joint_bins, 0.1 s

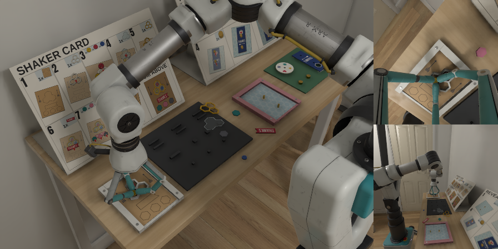R joints 117 -8 -119 85 -63 62 -25, 423 206 -5, 0 0 -100, 28 -96 0, 7, tips 0 -10 166, 9 5 167, -9 5 167. Torso joints 269. Camera -87 468 808, 54 -46 -71, -65 -76 0

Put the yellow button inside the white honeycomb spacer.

128 128 128 128 128 128 128 0 128 125 129 130 130 130 126 130 130 128
